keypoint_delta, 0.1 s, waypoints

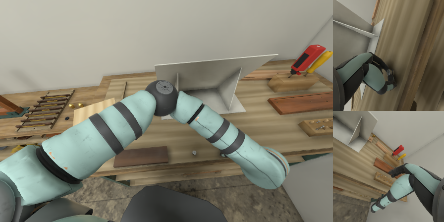R 510 195 61, 0 100 0, 26 0 97, 81, tips 13 -10 103, 18 89 104, 3 90 105. L 195 469 173, -30 95 9, -26 0 -96, 3, tips 15 -28 90, 15 -48 91, 5 -38 53. Base. Head 15 42. Camera 480, -4 78 62, 100 5 0

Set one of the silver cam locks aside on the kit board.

R500500500501501501500500501 L500500500501500505499500496t500498500i500502499m500500500 B500500499 E497501
